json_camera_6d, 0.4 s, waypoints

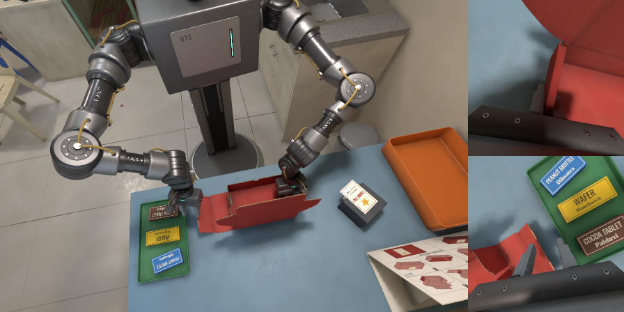R -162 215 891, 7 75 65, -99 -5 16, 42. L 229 180 962, 13 76 63, -98 20 -4, 9. Base. Camera 1717, -6 -49 -87
{"right": {"position": [-0.162, 0.215, 0.891], "rotation": [-0.156, 0.654, -0.740, -0.986, -0.054, 0.161], "gripper": 0.042}, "left": {"position": [0.229, 0.180, 0.962], "rotation": [0.157, 0.614, -0.773, -0.980, 0.197, -0.043], "gripper": 0.009}, "base": [0.000, 0.000, 0.000]}

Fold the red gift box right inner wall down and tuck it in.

{"right": {"position": [-0.171, 0.245, 0.917], "rotation": [0.119, 0.591, -0.798, -0.986, 0.166, -0.024], "gripper": 0.034}, "left": {"position": [0.231, 0.187, 0.967], "rotation": [0.147, 0.576, -0.804, -0.980, 0.195, -0.039], "gripper": 0.008}, "base": [0.000, 0.000, 0.000]}
